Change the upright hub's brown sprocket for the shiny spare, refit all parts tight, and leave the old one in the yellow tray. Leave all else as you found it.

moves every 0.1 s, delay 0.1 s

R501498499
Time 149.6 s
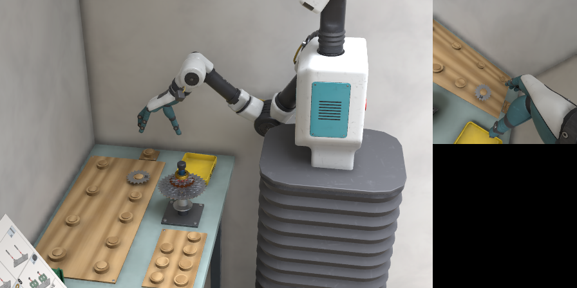C531 R459755697500600500401500517096t515488623i521606624m504606625r487607622l472604602e546752708

R500498498
R499497497499501501500
R496496495497502503500
R493494493495504505500
R490492491492505507500
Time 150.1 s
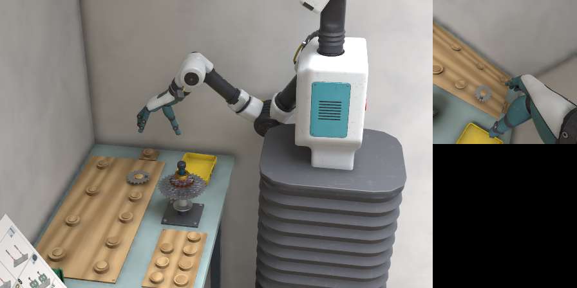C531 R458754696498600497402498518096t515488623i521606624m504606625r487607622l472604602e546752708

R487489488490506509500
R484486486487507511500
R482483484485509512500
R481480483482510513500
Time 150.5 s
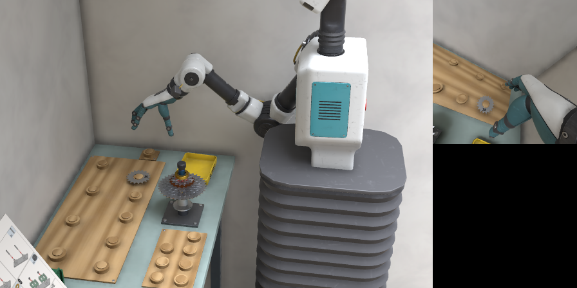C531 R453751692487598486404491526096t515488623i521606624m504606625r487607622l472604602e546752707

R479476481478511514500
R478472480475511515500
R478467479472511516500
R479463480469511517500
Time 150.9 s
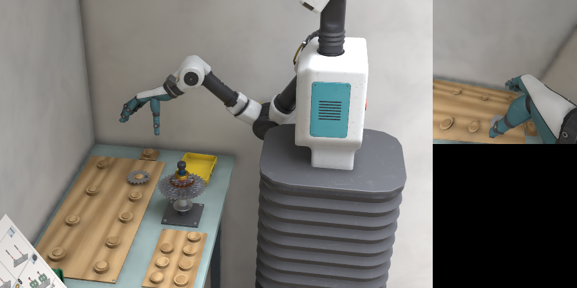C531 R444743685467587464411484542096t515488623i521606624m504606625r487607622l472604602e545752705

R480458481466511517500
R482455483463511517500
R485451485460510517500
R488449488457508517500
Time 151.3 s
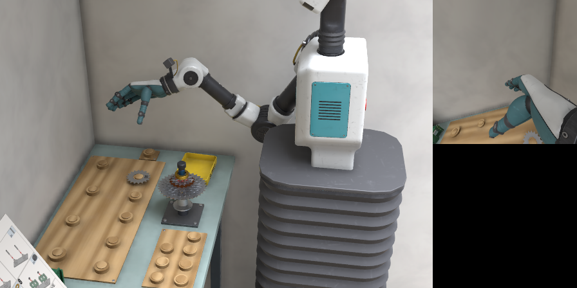C531 R435727677444556439422488561096t515488623i521606624m504606625r487607622l472604602e543753702

R492448492456506517500
R495447497455504517500
R499446501453502517500
R502448505452500517500
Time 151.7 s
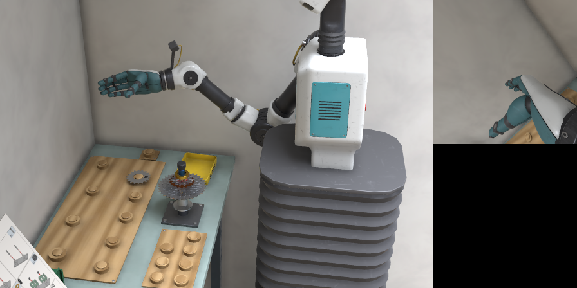C531 R430703674431494428428513568096t515488623i521606624m504606625r487607622l472604602e542754697

R506450509452498517500
R509454513452497516500
R512457517453495516500
R514462520454493517500
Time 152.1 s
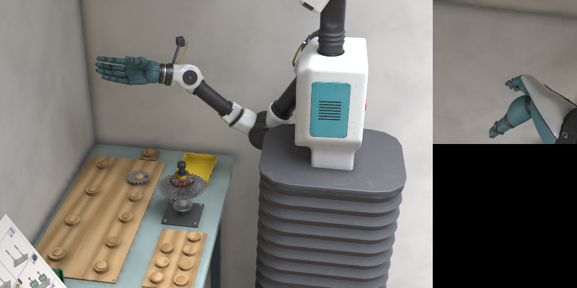C531 R432685678438445443422533554096t515488623i521606624m504606625r487607622l472604602e541754694

R516468522456492517500
R516473524458491517500
R517477524461490517500
R516482524463490517500
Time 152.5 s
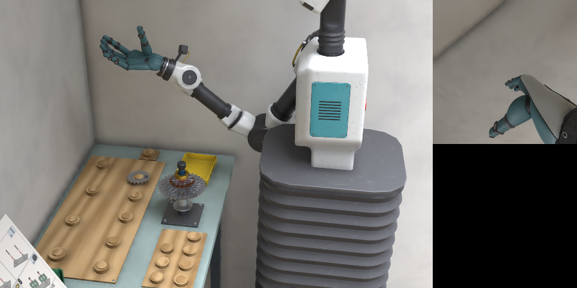C531 R438671688458411481410537524096t515488623i521606624m504606625r487607622l472604602e540754690

R516486522466490516500
R515489520470491516500
R514492519473491515500
R513495517476492514500
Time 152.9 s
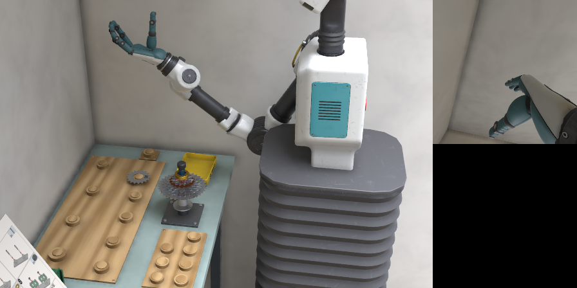C531 R445665699479404520402521497096t515488623i521606624m504606625r487607622l472604602e539754687

R511497515479492512500
R510498512482494511500
R508498509486495509500
R507498507489496508500
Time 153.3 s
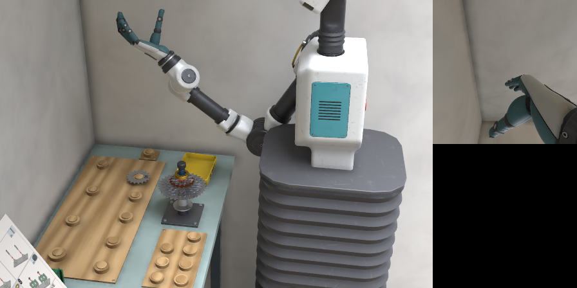C531 R449665706491412546401502484096t515488623i521606624m504606625r487607622l472604602e539754685

R505499504493497505500
R504499502495498503500
hold
hold
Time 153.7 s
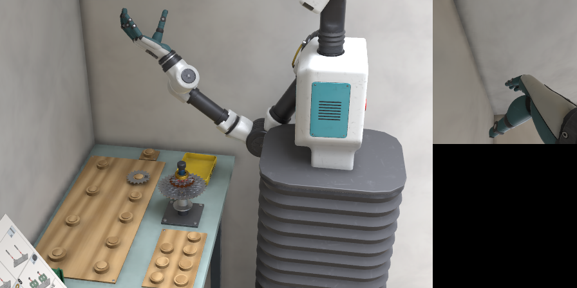C531 R451665709495417555402492480096t515488623i521606624m504606625r487607622l472604602e538754684

hold
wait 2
R501497498
R502496497
hold
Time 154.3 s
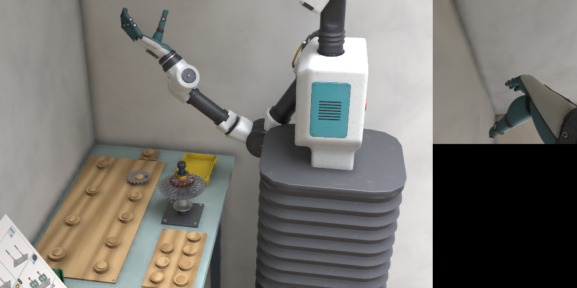C531 R451665709495417556402492480096t515488623i521606624m504606625r487607622l472604602e538754683

hold
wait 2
B498503502
B494510507
B488519513
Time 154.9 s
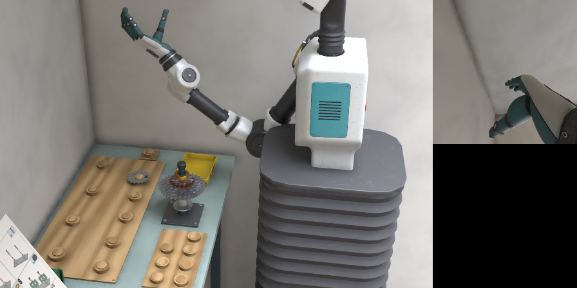C531 R451664709495417556402492480096t515488623i521606624m504606625r487607622l472604602e538754682

B482528519
B478535524
B474542528
B471546531
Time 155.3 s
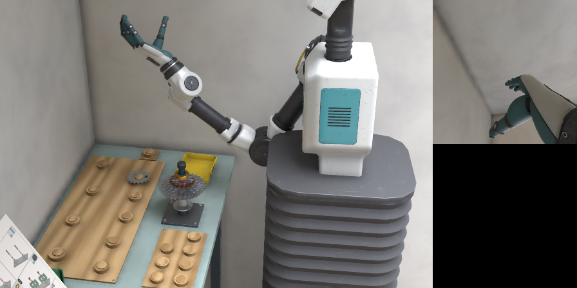C531 R453664691492417556404492475096t515488623i521606624m504606625r487607622l472604602e541754668

B469548533
B469547534
B470545532
B472542529
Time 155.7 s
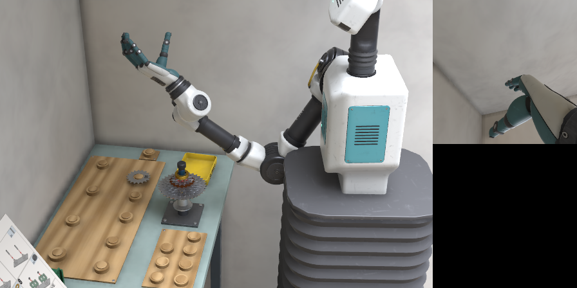C531 R457664658487417555406492466096t515488623i521606624m504606625r487607622l472604602e547754645

B476537525
B482530521
B487522516
B493512509
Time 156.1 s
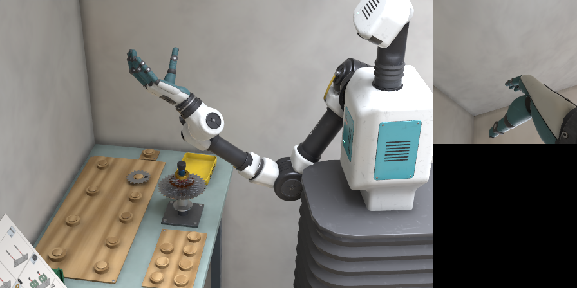C531 R464664630483417553409492459096t515488623i521606624m504606625r487607622l472604602e554754624

hold
hold
hold
hold
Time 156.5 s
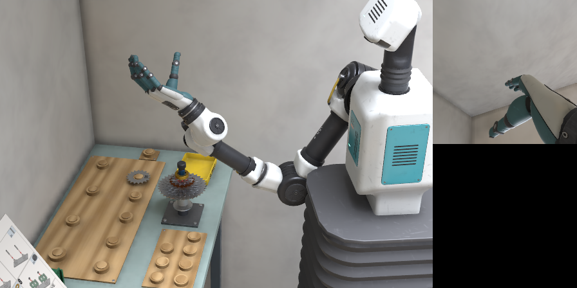C531 R464664628482417553410492458096t515488623i521606624m504606625r487607622l472604602e554754623

hold
hold
hold
hold
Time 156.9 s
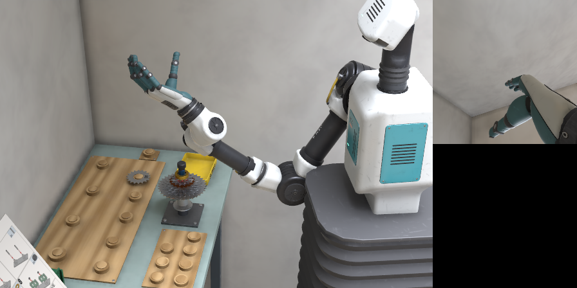C531 R464664628482417553410492458096t515488623i521606624m504606625r487607622l472604602e554754623

hold
R501496499
R502490498e500492500
R503484498e501486501
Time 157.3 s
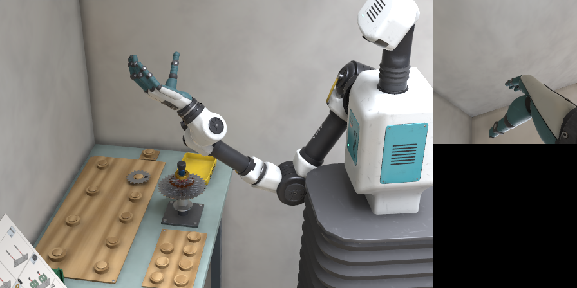C531 R464664628482417553410492458096t515488623i521606624m504606625r487607622l472604602e554754623

R502483498e502483502
R501491499e502489503
hold
hold
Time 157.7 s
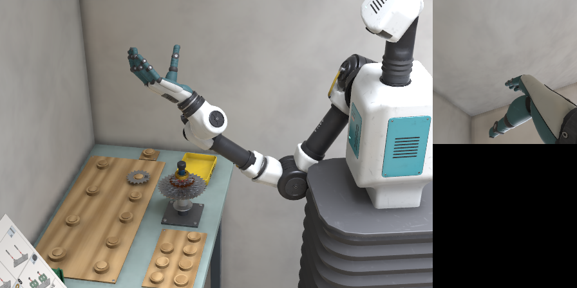C531 R464659628483417553410492458096t515488623i521606624m504606625r487607622l472604602e555749623

hold
hold
hold
hold
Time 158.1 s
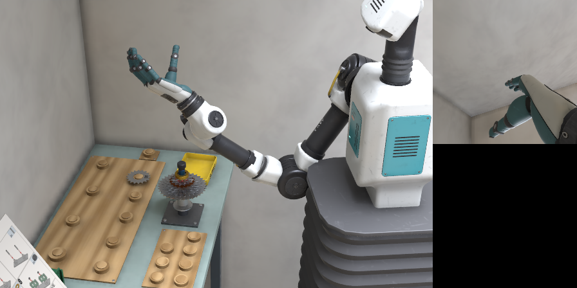C531 R464660628482417553410492458096t515488623i521606624m504606625r487607622l472604602e555749623

Ri501500500r500495501
Rm501500500r500472499l501485506
Ri502500500m502500500r501440477l505454502
Rr502441452l507436478
Rr504465447l506452454
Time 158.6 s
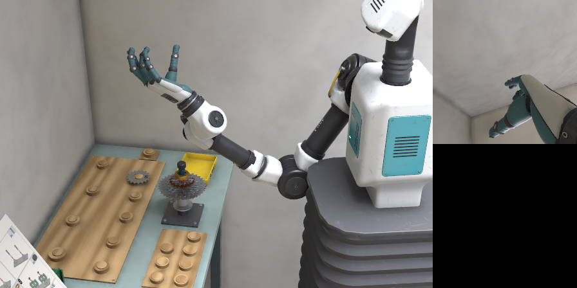C531 R464660628482417553410492458096t515488623i523605624m505606625r485560612l473573609e555749623

Rr502491466
Rl501499479
Rr500500497l500502494
R502498501499500501500t500509501i501487501m500491500l500501496
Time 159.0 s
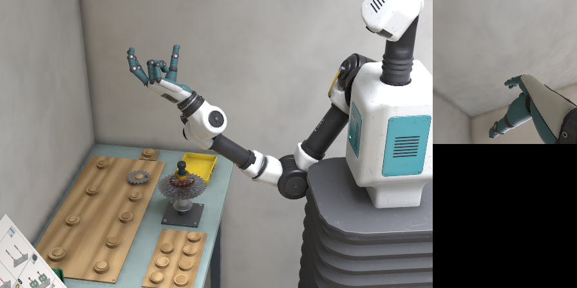C531 R464659628482417553410492458096t515488623i523606624m506606625r490540567l478538563e555749623

R505497505495499502500t500512501i501485501m500488500
R508497512490498504500t500513501i500487500m500488500
R510496518486497506500t500512500i500489500m500488500
R511497522483497507500t500513500i500488500m500488500
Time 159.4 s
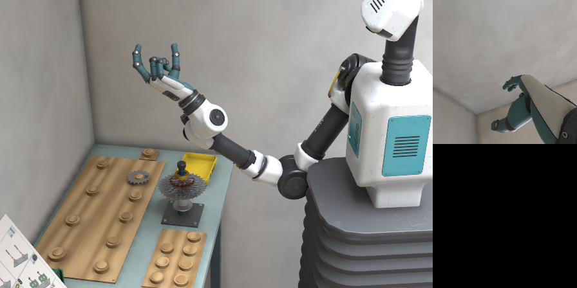C531 R466659632484421560411485457077t515500624i524590625m506594625r490540566l478539560e555749623

R512498524481497508500t500513500i500487500m500488500
R512501524480497507500t500512500i500488500m500488500
R511502523481497507500t500511500i500495500m501488500
R509504523481497507500t500508500i500495500m501495500
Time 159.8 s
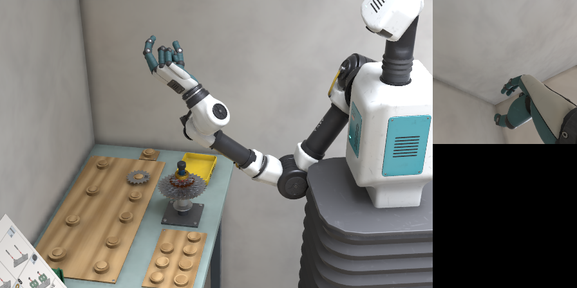C531 R470660643488439578415465460044t515517624i524574625m506577625r490540566l478539560e555749623

R508506523481498507500t500502500m500495500
R508508523481498506500t500503500m500497500
R508509522481498506500t500506499i500497499m500495499r500500499l501500499
R507511521480498506500t500502500i500499500m500499500l501500500
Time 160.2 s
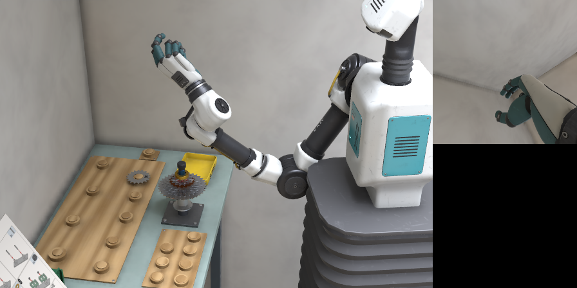C531 R473665653490459591420449468034t515522624i524571625m506572625r490540566l478539560e554749623

R506512520480498506500
R506514519481498506500
R505515517481498505500
R505516517481498505500
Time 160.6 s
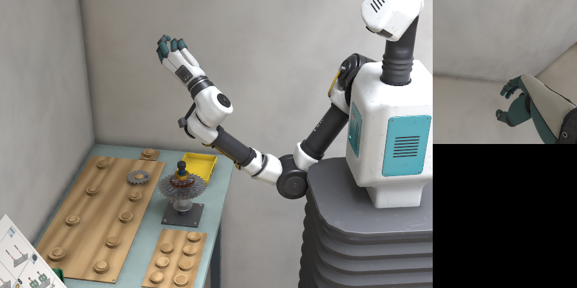C531 R474670660489480597425437479034t515523624i524571625m506572625r490540566l479539560e554749622

R504517515481498504500
R503519514481499504500
R502521513480499504500
R502522512479499504500
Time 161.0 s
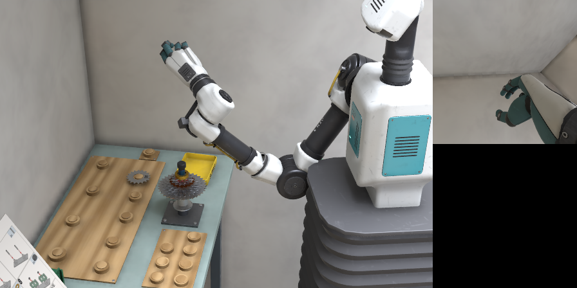C531 R475680667487508599430429496034t515523624i524571625m506572625r490540566l479539560e554748622

R502522510480499503500
R502522508481499503500
R501523506481499503500
R501525505479499502500
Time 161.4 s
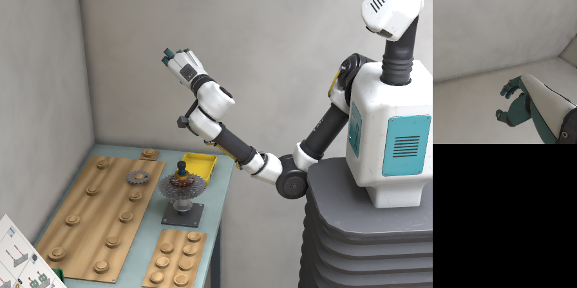C531 R475689671485529595432427512034t515523624i524571625m506572625r490540566l479539560e553748622

R500526503479499501500
R500526501479499501500
R500526499480499501500
R501526497480499501500
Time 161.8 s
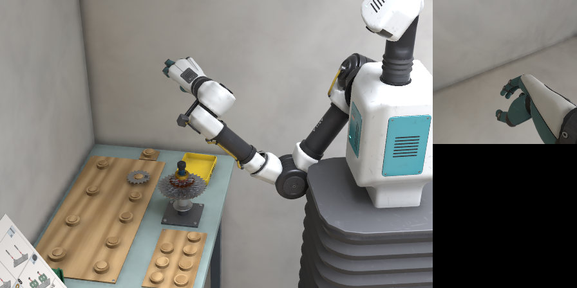C531 R475701672483553583433432530034t515523624i524571625m506572625r490540566l479539560e553748622

R501526495480500500500
R501526493480500499500
R500526491480500498500
R501525489480499498500
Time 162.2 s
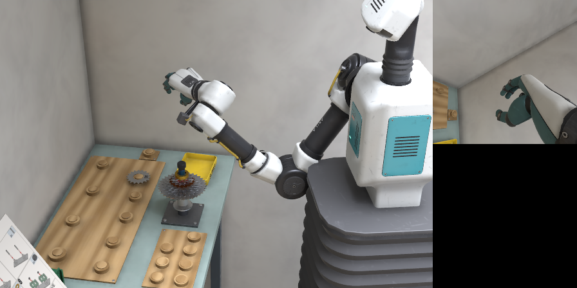C531 R475714669483575564433444548034t515523624i524571625m506572625r490540566l479539560e553748621

R502525487480499497500
R503525485480499497500
R503525484480499496500
R504524482480500496500
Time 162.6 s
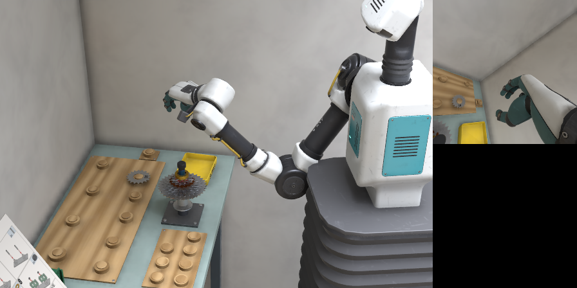C531 R475725663486590541430461560034t515523624i524571625m506572625r490540566l479539560e553748621

R505522481481499495500
R506521479481499494500
R507520478482499493500
R507517478483499493500
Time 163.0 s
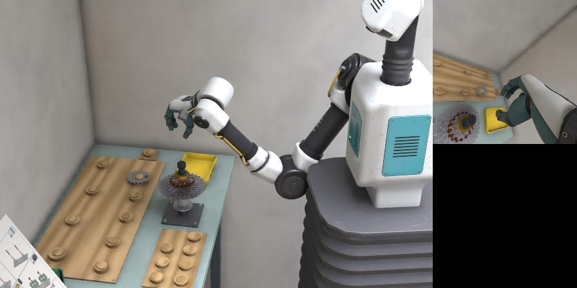C531 R477734655492598518427482567034t515523624i524571625m506572625r490540566l479539560e553748621

R507513481486499494500
R506508485489499495500
R505506489493499496500
R503503493495499498500
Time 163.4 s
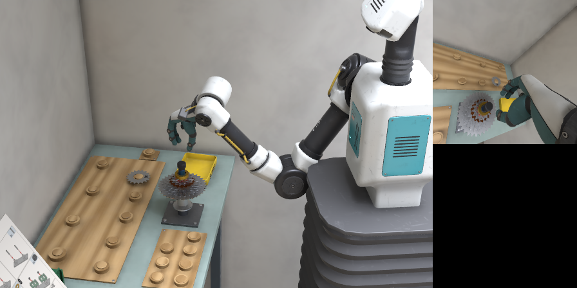C531 R479739649499600503426497567034t515523624i524571625m506572625r490540566l479539560e552747621

R502501496
hold
hold
R499506499500501500500
R497515499500502500500
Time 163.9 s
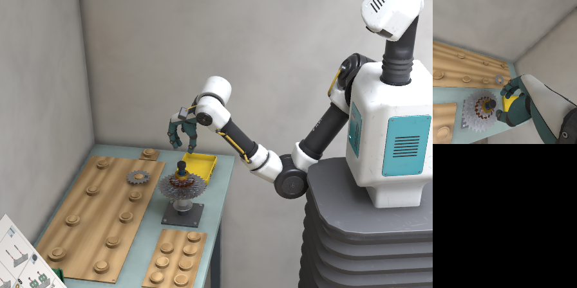C531 R480739647500600500426500567034t515523624i524571625m506572625r490540566l479539560e552748621

R497521499
R497521499500502500500
R499520499
R500519499
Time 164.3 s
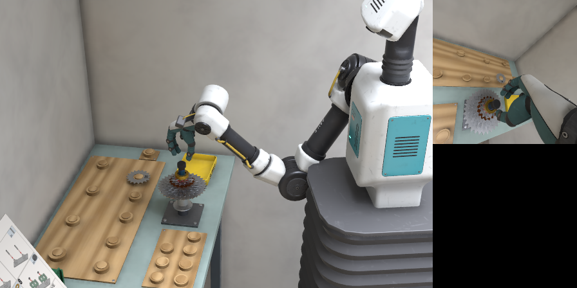C531 R478748647500600500427501569034t515523624i524571625m506572625r490540566l479539560e557750621

R501518499
R501515499
R501509499
hold
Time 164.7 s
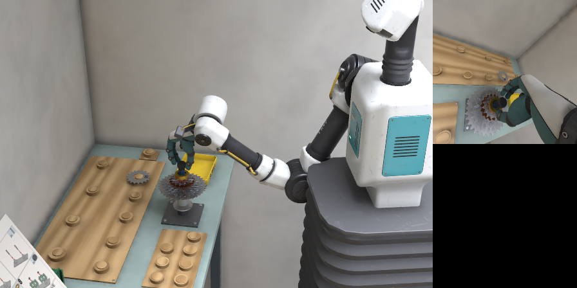C531 R478755647500600500427501569034t515523624i524571625m506572625r490540566l479539560e561752622

hold
hold
Rt500505500i500495500m500495500
hold
Ri500495500m500495500
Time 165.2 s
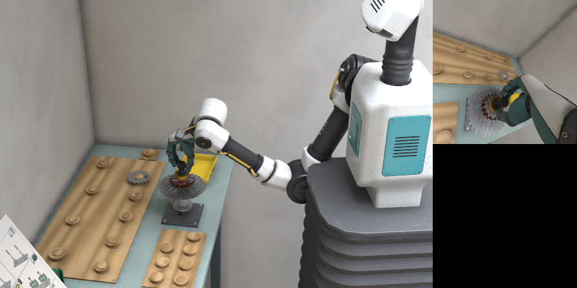C531 R478755647500600500428500569029t515525624i524569625m506569625r490540566l479539560e561752622

Rt500504500i500495500m500495500
Rt500504500i500495500m500495500
R500499499501500500500t500504500i500497500m500495500
Rt500501500m500499500
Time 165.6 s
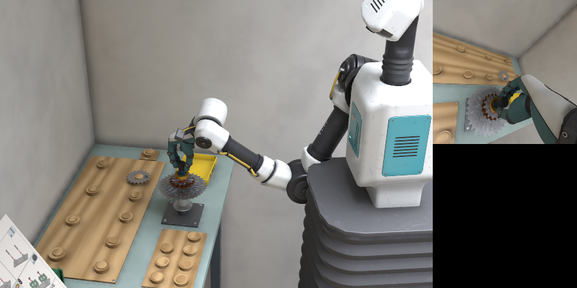C531 R478755648500600500428500569020t515529625i524564626m506564626r490540566l479539560e561752622

R501499499t501513496i499493498m500494497r500500499l500500499
Rt502525491i498487496m499489495r500500497l500500497
Rt504533485i497483493m499485492
Rt503532486r500500497
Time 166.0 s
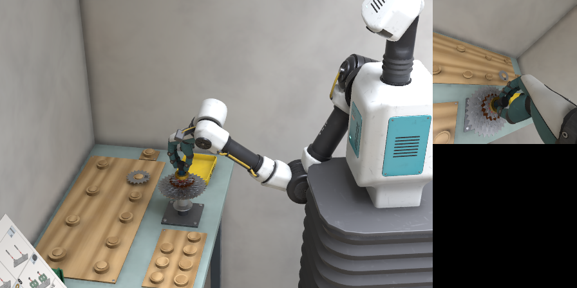C531 R478755647500600500428500569017t515531624i524563626m506562625r490540564l479539558e561752621

Rt503532486i497482493m500485493r500500497l501501498
Rl501501498
Rr500500497l501501498
Rr500501497l500500498
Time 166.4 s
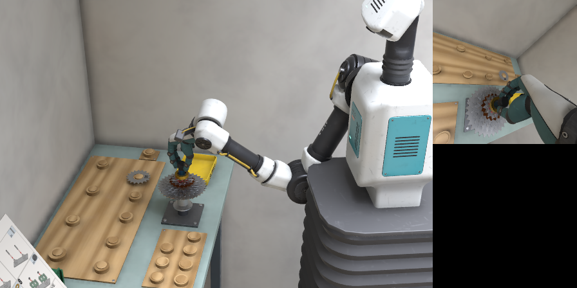C531 R478755648500600500428500569016t516531624i524562625m507562625r490540561l479540555e561752621

hold
Rr500501497l500500498
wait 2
Rr500501499l500501499
hold
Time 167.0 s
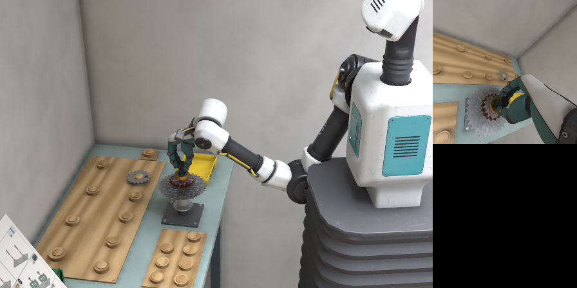C531 R478755648500600500428500569016t516531624i524562625m507562625r490541557l478541552e561752621

R500498500
Rr499501499l500501499
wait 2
R500498500500488500500
R500498500500476500500
R500498500500468500500
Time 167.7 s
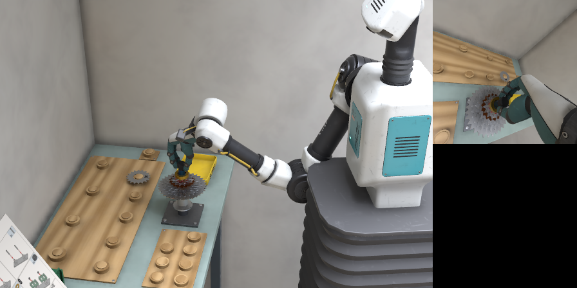C531 R478755648501600500419500559016t515531624i524562625m507561625r490542556l478542551e562752625

R501498500500467501500
R500498500500467501500
R500498499500467501500
R500498499500467500500
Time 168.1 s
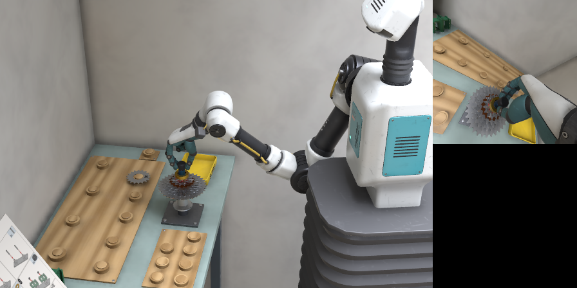C531 R478755648500600500403500525016t515531624i524562625m507561625r490542556l478542551e565753635

R500498499500466500500
R500498499500466500500
R501498499500467500500
R501498499500468500500
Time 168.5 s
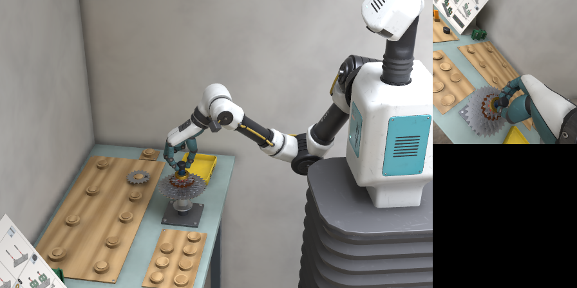C531 R478755648500600501402500482016t515531624i524562625m507562625r490542556l478542551e568750653

R500498499499467500500
R500498499499467500500
R501498499499467501500
R500498499500467501500
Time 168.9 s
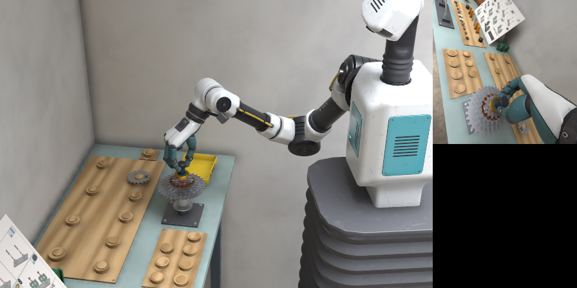C531 R478755648500600500421500439016t515531624i524562625m507562625r490542556l478542551e566741669

R500498499500467500500
R500498499500467500500
R500498499500470500500
R501498499500479500500
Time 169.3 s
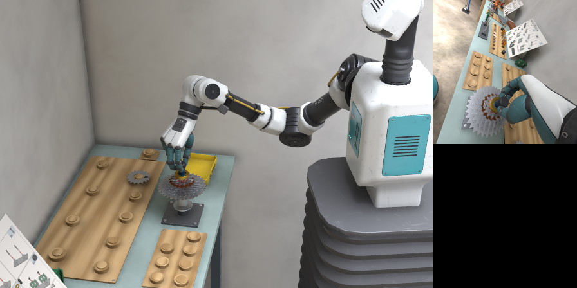C531 R478755648500600500453500412016t515531624i525562625m507562625r490542556l478542551e560737671

hold
Rt505533485m498486494r500501500
hold
hold
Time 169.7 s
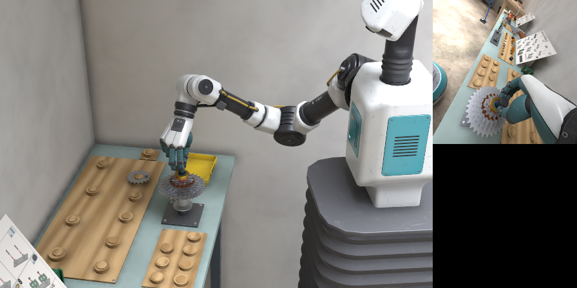C531 R478755648500600500461500408015t515531624i525562625m506562625r490543556l478542551e558736670

R500498499t502517494i498491497m500493497
Rt500499500i500499500m501500500r500499500
Rt500497500i500502500m501502500
Rt500496500i500504500m501504500
Rt500490500i500510500m501511500r500499502l500499501
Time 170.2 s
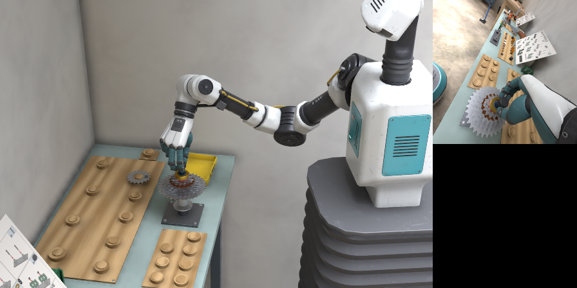C531 R478755648500600500460500408021t515528624i525564625m506564625r490542556l478542551e557736670

Rt500478500i499522500m501522500r500499506l501497503
Rt500479500i499521500m500521500r500499505l500499503
Rt500486500i499514500l501498506
Rt500495500r500500502
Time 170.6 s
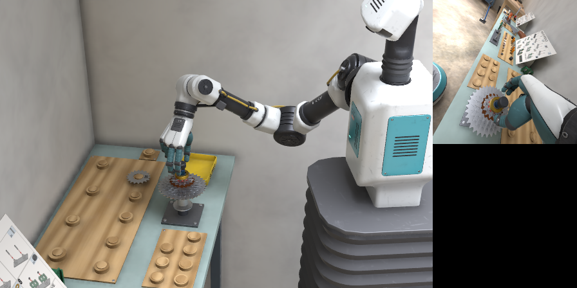C531 R477755648500600500460500408062t515508624i524585626m507585625r490541561l478540554e557736670

Rr500500502l501499504
Rr500500502
Rr500500502l500500502
Rr500500502
Rr500500502
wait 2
